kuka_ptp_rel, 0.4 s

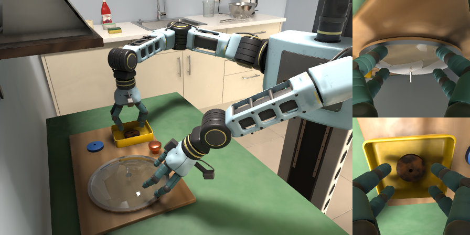R joints 118 70 -120 91 99 -86 44, 480 -416 68, 0 0 -100, 90 -43 0, 52, tips 19 -34 131, 19 34 131, -19 34 131, -19 -34 131. L joints 114 -8 -135 70 -39 19 83, 572 -157 48, 35 -55 -76, 84 54 0, 64, tips 18 41 131, 19 -40 131, -19 -42 131, -19 41 131. Torso joints 555. Base. Camera 884 266 512, -59 -65 -48, -73 68 -2

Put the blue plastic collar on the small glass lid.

R: PTP_REL {A1 5.14, A2 3.15, A3 -1.78, A4 6.29, A5 -7.68, A6 6.06, A7 21.71}
R: GRIP(65.5)
R: SET_thumb({thumb_x 0.0, thumb_y -1.5, thumb_z 0.0})
R: SET_index({index_x 0.0, index_y 1.5, index_z 0.0})
R: SET_middle({middle_x 0.0, middle_y 1.5, middle_z 0.5})
R: SET_ring({ring_x 0.0, ring_y -1.5, ring_z 0.0})
L: GRIP(67.7)
